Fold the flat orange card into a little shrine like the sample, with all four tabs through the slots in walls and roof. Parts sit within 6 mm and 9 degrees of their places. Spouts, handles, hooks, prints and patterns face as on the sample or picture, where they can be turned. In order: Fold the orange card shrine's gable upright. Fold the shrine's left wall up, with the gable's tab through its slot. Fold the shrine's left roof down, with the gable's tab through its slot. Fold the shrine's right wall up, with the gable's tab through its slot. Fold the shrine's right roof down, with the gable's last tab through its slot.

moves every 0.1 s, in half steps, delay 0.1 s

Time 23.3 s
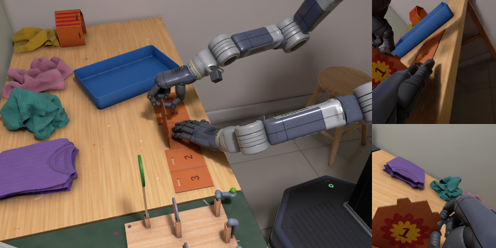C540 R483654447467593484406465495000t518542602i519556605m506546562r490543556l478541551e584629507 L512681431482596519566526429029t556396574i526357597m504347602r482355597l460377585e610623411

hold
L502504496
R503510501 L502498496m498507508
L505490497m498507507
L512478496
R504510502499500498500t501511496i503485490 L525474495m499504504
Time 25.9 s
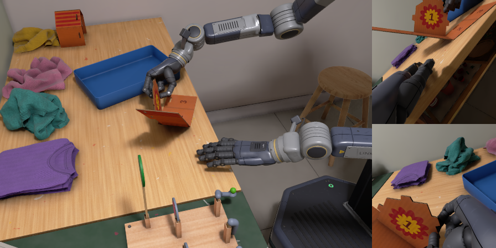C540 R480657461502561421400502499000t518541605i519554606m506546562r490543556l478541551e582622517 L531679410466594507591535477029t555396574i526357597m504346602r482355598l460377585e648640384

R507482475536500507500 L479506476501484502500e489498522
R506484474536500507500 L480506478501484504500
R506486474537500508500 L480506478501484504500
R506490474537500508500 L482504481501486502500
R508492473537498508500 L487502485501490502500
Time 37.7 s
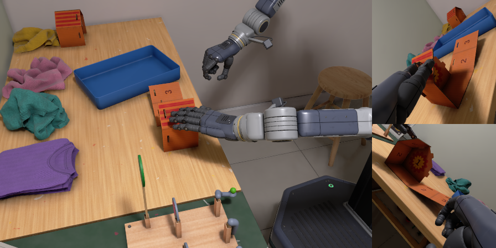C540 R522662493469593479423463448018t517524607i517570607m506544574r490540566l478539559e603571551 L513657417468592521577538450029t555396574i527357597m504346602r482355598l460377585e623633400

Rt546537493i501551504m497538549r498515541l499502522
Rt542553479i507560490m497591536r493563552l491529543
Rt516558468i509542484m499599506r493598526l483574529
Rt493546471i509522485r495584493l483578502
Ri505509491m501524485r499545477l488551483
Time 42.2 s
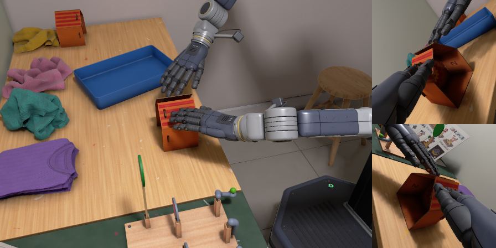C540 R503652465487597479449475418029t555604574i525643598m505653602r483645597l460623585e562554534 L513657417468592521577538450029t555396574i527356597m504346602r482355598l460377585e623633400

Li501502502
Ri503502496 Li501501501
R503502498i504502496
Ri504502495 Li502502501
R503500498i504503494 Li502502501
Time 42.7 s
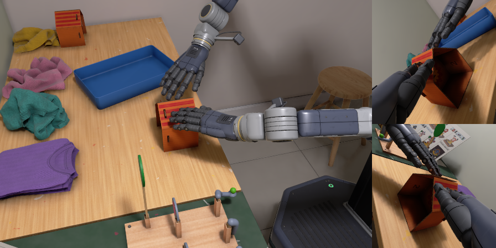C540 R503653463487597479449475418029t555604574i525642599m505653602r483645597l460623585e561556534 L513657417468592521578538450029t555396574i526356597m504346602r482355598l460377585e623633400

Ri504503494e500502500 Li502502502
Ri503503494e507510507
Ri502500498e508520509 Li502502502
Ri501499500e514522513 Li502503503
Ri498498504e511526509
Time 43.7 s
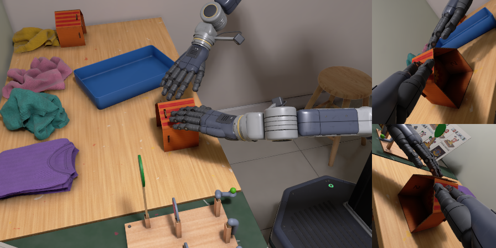C540 R504653463487597479449475418030t555604574i527645595m505654602r483645597l460623585e567565539 L513657417468592521578538450029t555396574i527357597m504346602r482355598l460377585e623633400

R499488503i499497503 L500486500
R501482509 L502478496i500502502
R503472515i500501499 L509472489i499500500
R507466527i501503497 L520464476i499498498
R513462547 L532460458
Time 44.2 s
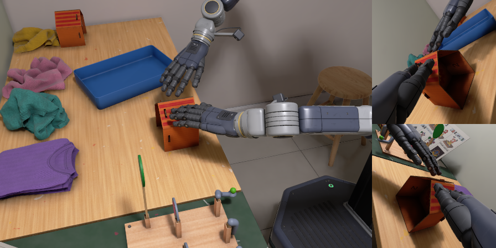C540 R503649465487597479449475418028t555604574i526641601m505654602r483645597l460623585e570565541 L514654416469593521578538449028t555396574i527359599m504346602r482355598l460377585e622633401

R518460558i501502497 L539462447
R516462559 L537464445
R514468549i500500499 L531470454e504502495
R510480532i500499501 L522480468
R505488518 L513490484
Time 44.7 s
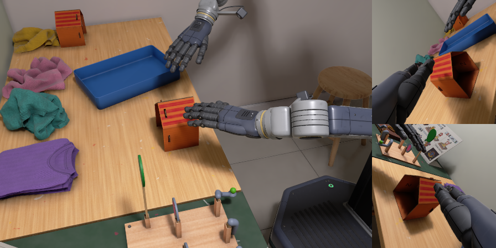C540 R507640480487597479449475418030t555604574i527644596m505654602r483645597l460623585e582558546 L523644404468593521577538449029t555396574i527357597m504346602r482355598l460377585e626635397

L506496491
hold
hold
hold
hold
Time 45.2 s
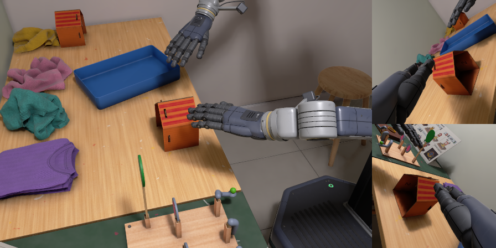C540 R507638482487597479449476418029t555604574i527643597m505654602r483645597l460623585e584557547 L524642402469593521578538449029t555396574i527357597m504346602r482355598l460377585e626635397

hold
hold
hold
hold
hold
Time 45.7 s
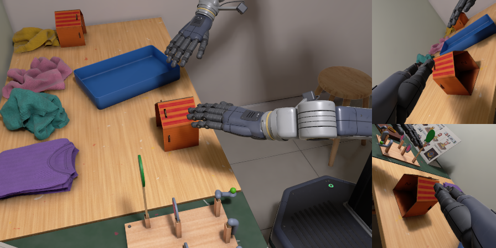C540 R507638482487597479449476418029t555604574i527643597m505654602r483645597l460623585e584557547 L524642402469593521578538449029t555396574i527357597m504346602r482355598l460377585e626635397

done
